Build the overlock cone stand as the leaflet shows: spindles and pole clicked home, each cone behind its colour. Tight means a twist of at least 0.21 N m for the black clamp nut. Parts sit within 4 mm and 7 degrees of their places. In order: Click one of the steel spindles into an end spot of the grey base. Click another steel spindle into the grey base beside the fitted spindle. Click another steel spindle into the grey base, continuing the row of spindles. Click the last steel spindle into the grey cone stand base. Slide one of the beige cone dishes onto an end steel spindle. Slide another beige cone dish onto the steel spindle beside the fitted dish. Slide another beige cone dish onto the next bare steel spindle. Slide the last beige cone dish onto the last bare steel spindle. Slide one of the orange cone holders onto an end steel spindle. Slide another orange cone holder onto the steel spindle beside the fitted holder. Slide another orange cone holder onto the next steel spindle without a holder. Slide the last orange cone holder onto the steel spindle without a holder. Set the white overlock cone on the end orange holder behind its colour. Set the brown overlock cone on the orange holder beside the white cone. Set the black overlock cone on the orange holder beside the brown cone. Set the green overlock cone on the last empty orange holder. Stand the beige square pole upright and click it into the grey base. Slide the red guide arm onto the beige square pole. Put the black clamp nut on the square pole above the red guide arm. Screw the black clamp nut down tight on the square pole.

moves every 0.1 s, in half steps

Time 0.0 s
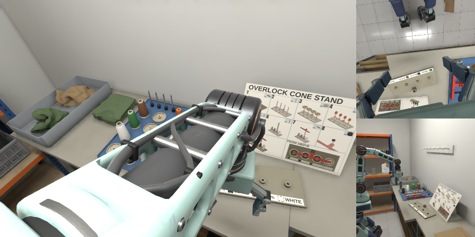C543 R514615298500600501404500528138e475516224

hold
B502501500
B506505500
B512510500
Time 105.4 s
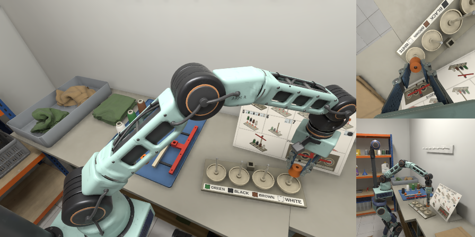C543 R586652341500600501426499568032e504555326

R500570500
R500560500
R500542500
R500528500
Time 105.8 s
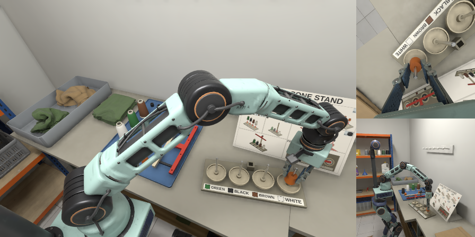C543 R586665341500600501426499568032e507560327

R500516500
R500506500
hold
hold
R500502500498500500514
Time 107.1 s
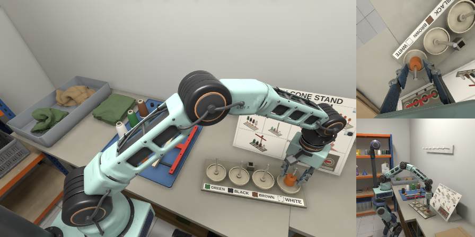C543 R586664341500600501426500568046e507559327

R500426500
R496416501
R490422500
R468442502
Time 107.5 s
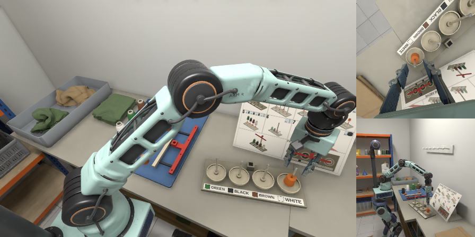C543 R585647341501600501426500568046e502552326

R436462505500502502500
R410478510500504500503
R397486514500504500500
R393492517500504502500
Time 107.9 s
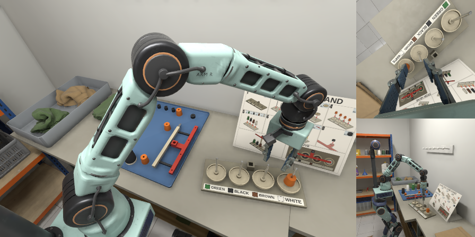C543 R565642343501600501428500570049e488538325

R394498519498504502500
R394502521498504502500
R394504522500504502500
R394506522500504502500
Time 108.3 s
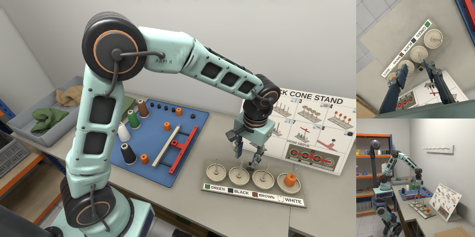C543 R542643348501600501430500572049e472527324

R395506524500504502500
R395508524498506502500
R397508524
R397510526500504502500
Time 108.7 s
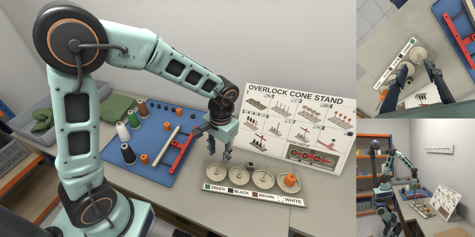C543 R519645354501600500433500574049e459521321

R395512526500504502500
R395514526500504502500
R397514528500506502500
R399514528
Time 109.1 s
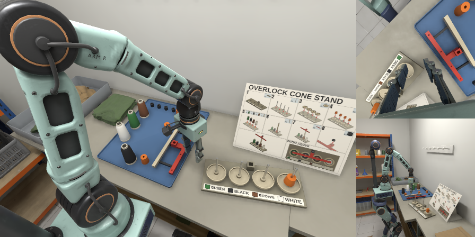C543 R496648360501600501436500577049e448518317

R398516530500504502500
R398518530500504502500
R398518530500504502500
R400520530500506502500
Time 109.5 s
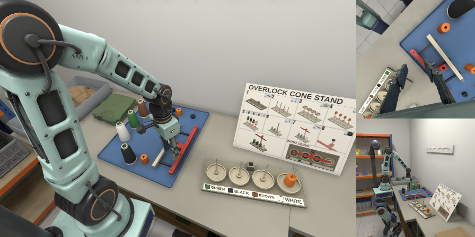C543 R473652367501600500438500579049e443517315

R400522532
R403526535500504502500
R403530535500504502500
R409534536502504502500
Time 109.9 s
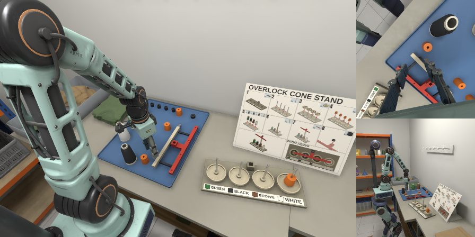C543 R452658374501600500441500581049e440518321

R417540537502504502500
R438540529
R467536518
R489524506
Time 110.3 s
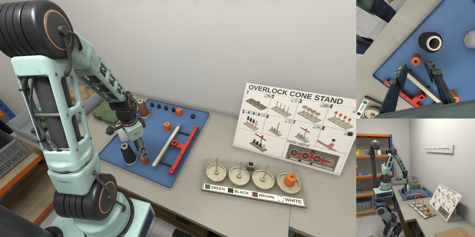C543 R440666379500600500442500582049e438521332

R498512502
R500502500
hold
hold
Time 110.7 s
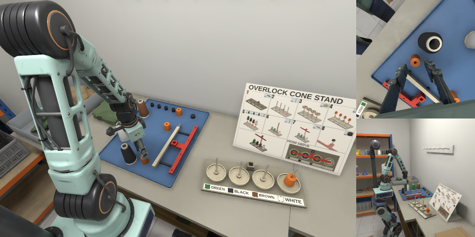C543 R440667379500600501442499582049e438522333

R500508500
R500518500
R500532500
R500540500
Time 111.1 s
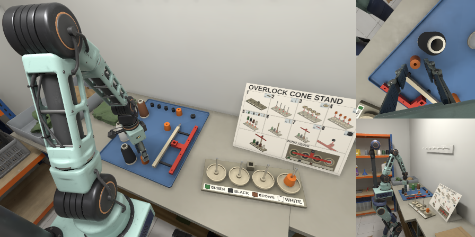C543 R440672379500600501442499582049e438524337

R500536500
R500524500
hold
R500502500
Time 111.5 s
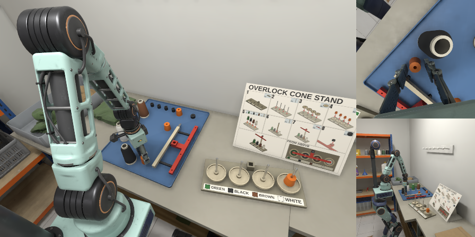C543 R440676379500600501442499582049e439526343

R500500500500500500479
hold
hold
hold
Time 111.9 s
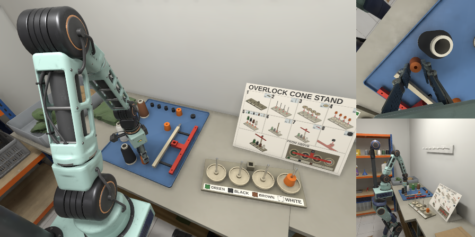C543 R440676379500600501442499582032e439526343

hold
hold
R500500500500500500493
R500500500500500500504
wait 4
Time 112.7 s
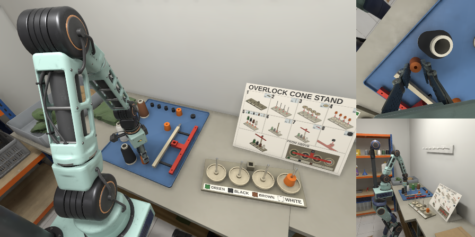C543 R440676379500600501442499582032e439526343

R502486500
R506470497
R523448492
R545436488500498500500
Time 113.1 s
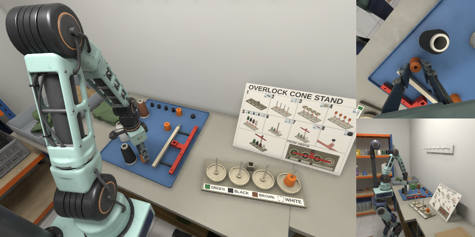C543 R442670379500600501442499582032e439523336

R566434482500496500500
R582442480498496500500
R592450478498496500500
R593456476498496498500
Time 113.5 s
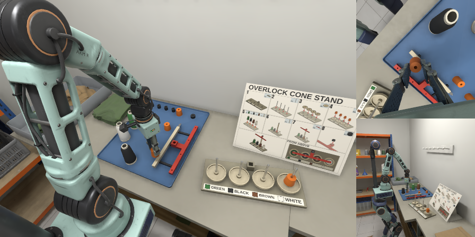C543 R459657374499600501440499580032e442518321

R595460475500494498500
R595464475500494498500
R597468475500496498500
R597472475498496498500
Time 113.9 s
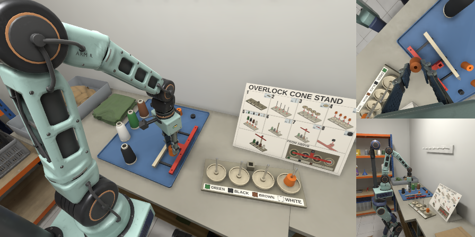C543 R480648368499600501437499577032e444518316

R599474475498496498500
R599476475500494498500
R599476475
R597478475500496498500
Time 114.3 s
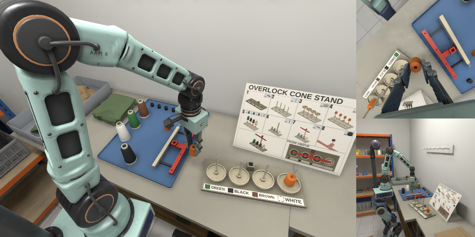C543 R502643363499600501434499575032e450519317

R601480474500494498500
R601482474500494498500
R601484474500496498500
R599486475500496498500
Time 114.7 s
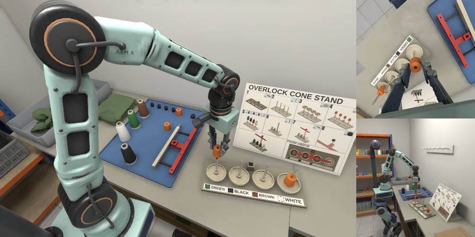C543 R524638357500600501431499572032e459522321

R603488472500496498500
R603490472500496500500
R601496474500494500500
R599500475500494498500
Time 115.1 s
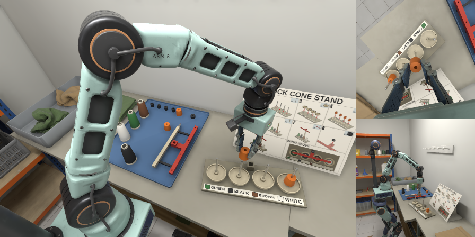C543 R546636350499600501428499569032e473528324

R596510477
R584518479500498498500
R554526486
R523526494
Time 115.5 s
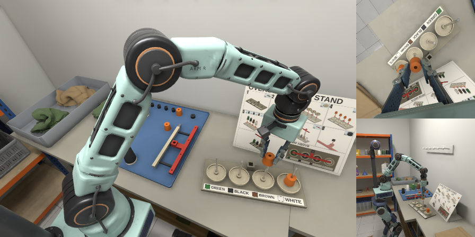C543 R564640346499600500427499568032e486536326

R504516499
hold
hold
hold
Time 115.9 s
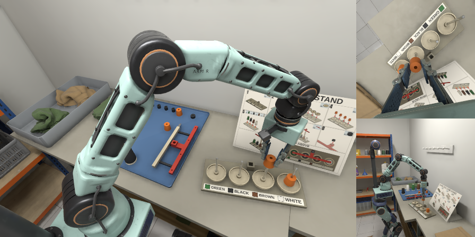C543 R564642346500600500427500568032e486537326

R500504500
R500510500
R500514500
R500512500
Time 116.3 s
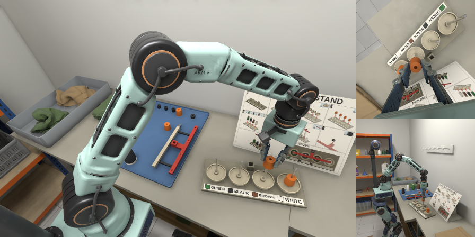C543 R564644346500600500427500568032e487538327

R500508500
hold
hold
hold
R500508500
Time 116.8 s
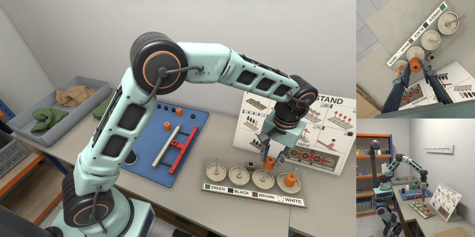C543 R565645346500600500427500568032e487538327

R500518500
R500536500
R500552500
R500566500
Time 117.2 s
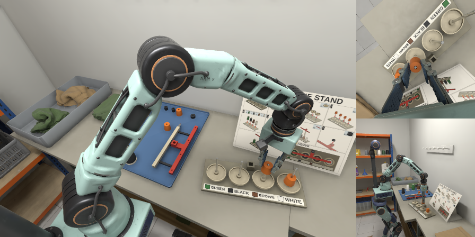C543 R565654346500600500427500568032e490540328

R500570500
R500560500
R500544500
R500526500
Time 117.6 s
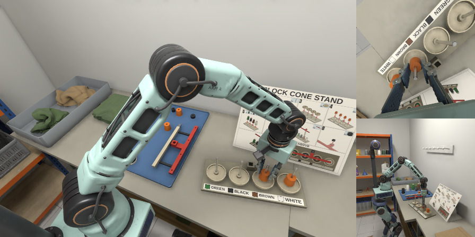C543 R564666346500600500427500568032e494545330

R500516500
R500506500
hold
hold
R500502500500500500514
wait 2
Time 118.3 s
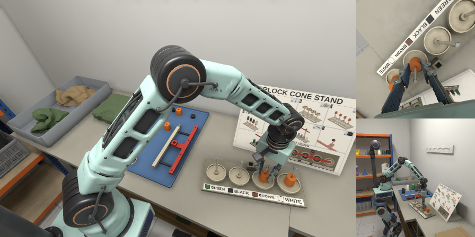C543 R565667346500600500427500568032e495546330

hold
hold
R500500500
hold
hold
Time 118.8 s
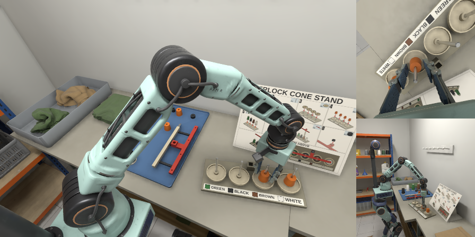C543 R564667346500600500427500568046e495546330

R500492500
R500476500
R500452500
R500426500
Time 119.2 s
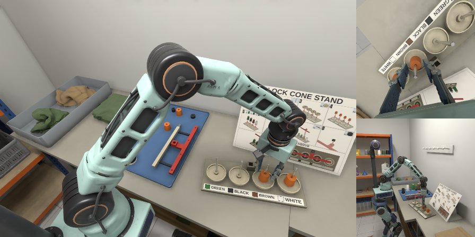C543 R564662346500600500427500568046e493544329

R498414502
R493424505
R475446521
R449464543500498500500
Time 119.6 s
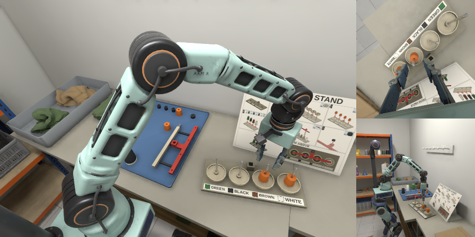C543 R562646348500600500427500568046e486537327

R427482561500496500500
R419494569500496500500
R417504569500496502503
R415506570500496502500
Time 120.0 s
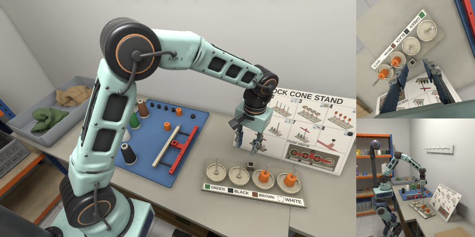C543 R545644362500600501425500566047e475531330

R415508572500496500500
R417512571500496500500
R419514569500496502500
R418514567500496502500
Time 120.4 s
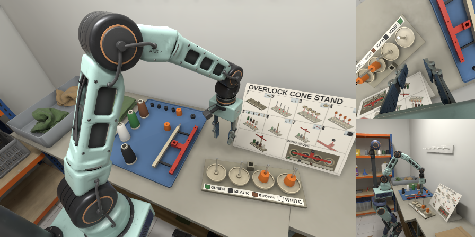C543 R527646378500600500423500564049e467529334

R415516570500494502500
R415516572
R419518569500496500500
R418520567500496500500
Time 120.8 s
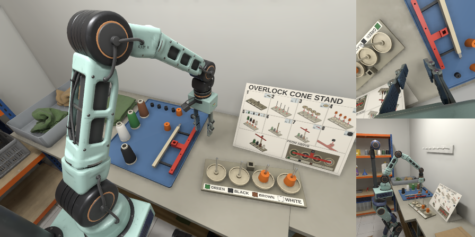C543 R509650393500600500421500561049e460529340

R418520567500496500500
R419520569502494502500
R419522569502494502500
R418524567
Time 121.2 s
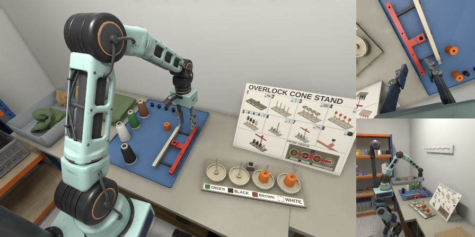C543 R490654408500600500419500558049e455532347

R419526569500496500500
R419528569500496500500
R422530564502496500500
R427532559
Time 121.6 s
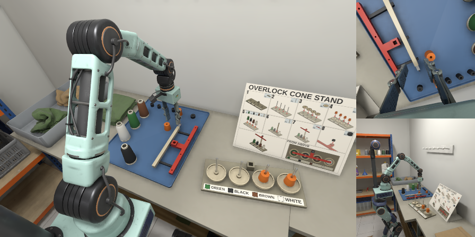C543 R473660423500600500417500556049e449537357

R443532548502498502500
R468528528
R488520510
R496508503
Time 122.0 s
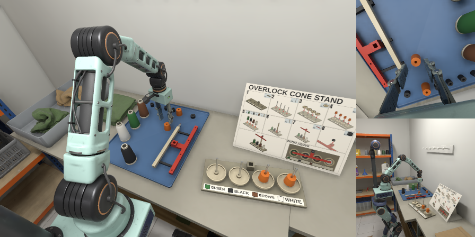C543 R465667430500600500417499555049e447542363

hold
hold
hold
R500508500
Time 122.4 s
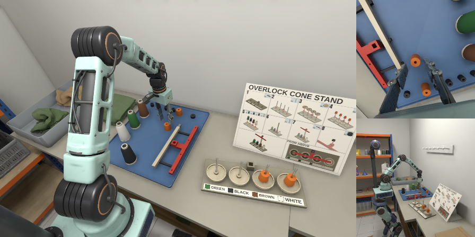C543 R464667430499600501417499555049e447542363

R500518500
R500532498
R500542498
R500536500
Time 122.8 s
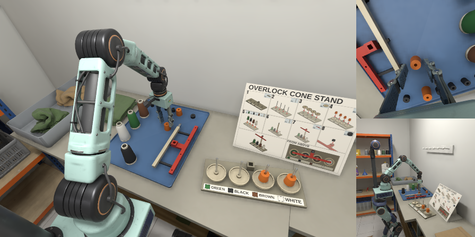C543 R464673430499600501417499555049e447545366

R500524500
hold
R500502500
hold
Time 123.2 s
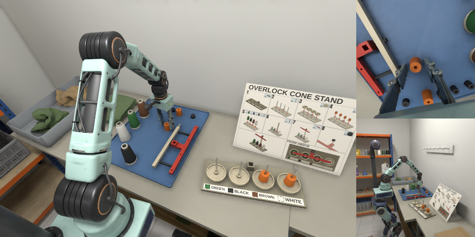C543 R464676430499600501417499555049e448547367

R500500500500500500478
hold
hold
hold
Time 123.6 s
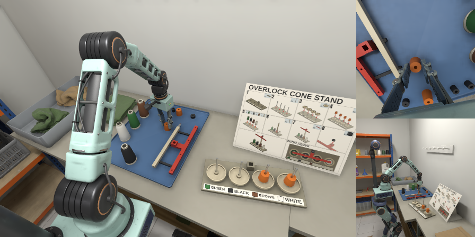C543 R464676430499600501417499555032e448547367

hold
hold
R500500500500500500493
R500500500500500500504
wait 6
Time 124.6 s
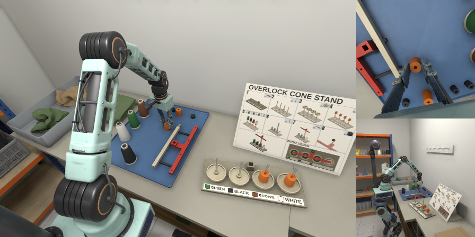C543 R464676430499600501417499555032e448547367

R502486498
R507470493
R524452475
R545446456500502500500
